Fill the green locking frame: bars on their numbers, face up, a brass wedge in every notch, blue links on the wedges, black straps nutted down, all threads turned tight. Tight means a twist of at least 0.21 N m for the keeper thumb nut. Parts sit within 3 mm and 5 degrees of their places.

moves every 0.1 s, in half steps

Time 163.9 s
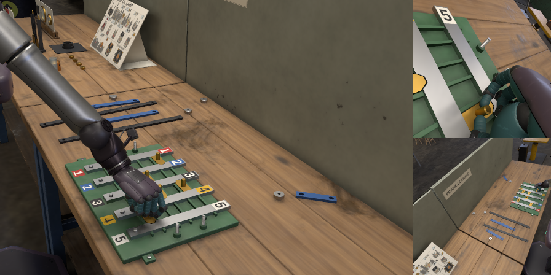C527 R475670472505600495590493457007t518531607i519559608m506545563r490543556l478542551e388554485

Rt500494501m500499506r500497503l500498504
R498500501t500498500r500498506l500499503
Rt500501500i499501500m500500506r500499504l501499505
Rm500500506r500500503l501499504
Rm500499505r500500502l501499504
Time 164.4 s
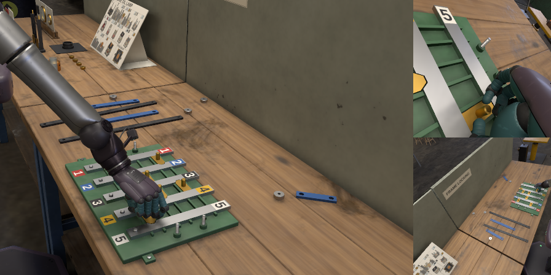C527 R475670472505600495590493457012t518528606i518566608m506544572r490540562l479539557e388554485

Rr500500502
Rr500500502l500500502
Rr500500502
Rr500500502
R498496504r500500502
R496488512500494500500
R492476524500488500500e489480502
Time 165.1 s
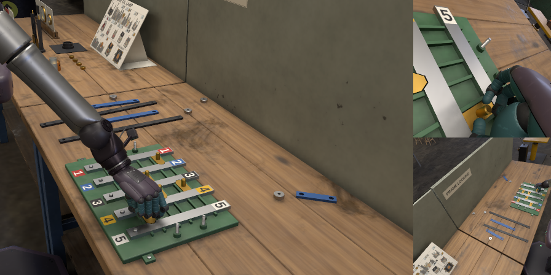C527 R475670472505600495590493457011t517528606i518566608m506543574r490540566l479539560e388554485

R485460550500476500500e479462504
R477452575500464500500t499494500i499506500e473454506
R468458605501448502500e468458502
R464474627501438502500
R461490641501432502500
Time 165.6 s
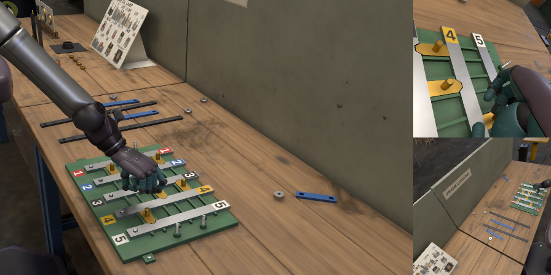C527 R471662488506600497598494483019t517523606i517571608m506543574r490540566l479539560e382546485

R461496645501430502500
R460498646501428502500
R460498646501428502500
R458498647501428502500
R458500647501430502500
